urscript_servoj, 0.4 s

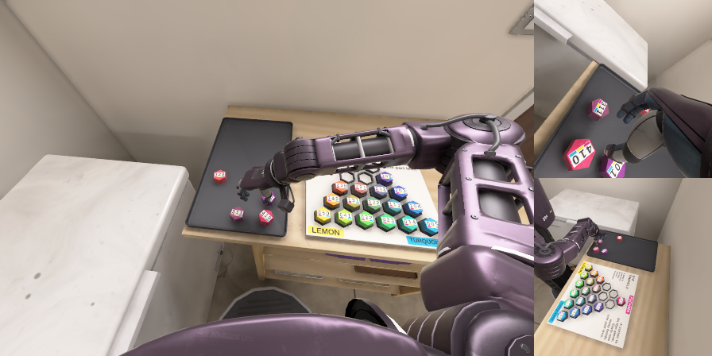R joints 84 41 -102 128 60 -47 29, 381 1 927, 0 -1 -100, 39 92 -1, 40, tips 13 13 104, 20 65 105, 5 66 106, -8 34 55, -18 32 50. Torso joints 675. Base. Camera 123 -8 1386, 57 -4 -82, -8 -100 0
servoj([1.4703, 0.7224, -1.7751, 2.2340, 1.0423, -0.8257, 0.5037])
rq_move(129)
set_thumb([0.013, 0.013, 0.104])
set_index([0.020, 0.065, 0.105])
set_middle([0.005, 0.066, 0.106])
set_ring([-0.008, 0.034, 0.055])
set_little([-0.018, 0.032, 0.050])
set_torso([0.675])
set_base([0.000, 0.000, 0.0000])

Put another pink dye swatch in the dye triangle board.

servoj([1.4172, 0.5397, -1.7872, 2.1374, 1.0079, -0.8057, 0.4869])
rq_move(130)
set_index([0.020, 0.066, 0.105])
set_middle([0.005, 0.066, 0.105])
set_base([0.000, 0.000, -0.0002])
